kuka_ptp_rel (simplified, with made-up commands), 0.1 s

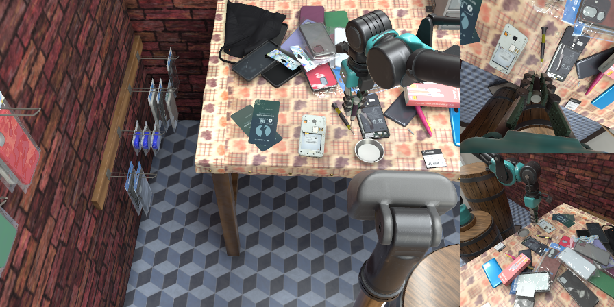R joints -76 23 124 0 91 -166, 350 538 112, 0 -1 -100, 89 -46 0, 13. Camera -354 90 1116, 32 46 -83, 76 -65 -7

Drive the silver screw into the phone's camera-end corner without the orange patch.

PTP_REL {A1 -0.40, A2 1.79, A3 -1.07, A4 0.02, A5 -0.01, A6 -0.02}
GRIP(0.0)
